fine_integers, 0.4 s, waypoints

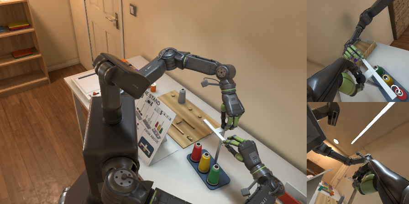R 468 15 259, -38 86 -34, -13 31 94, 4, tips 16 36 125, 25 55 126, 6 54 125, -10 43 56, -22 42 51. L 485 103 279, 0 -1 -100, -20 98 -1, 21, tips 15 -27 125, 24 -64 126, 6 -61 125, -10 -43 56, -22 -41 51. Base. Camera 81 -655 1008, 9 78 -61, 99 -10 2
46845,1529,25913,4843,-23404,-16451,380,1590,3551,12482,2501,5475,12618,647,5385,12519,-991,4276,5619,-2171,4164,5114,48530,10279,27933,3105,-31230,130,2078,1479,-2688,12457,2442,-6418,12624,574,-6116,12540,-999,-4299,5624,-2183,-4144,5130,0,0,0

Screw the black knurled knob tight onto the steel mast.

46832,1582,25657,4883,-23477,-16395,0,1392,4612,12153,2188,4358,12195,643,5323,12551,-1040,4256,5590,-2134,4167,5119,48382,10384,27924,3099,-31215,27,3869,1470,-1735,12467,2559,-7572,12545,565,-7394,12563,-999,-4199,5824,-2117,-4059,5199,-7,-15,-2
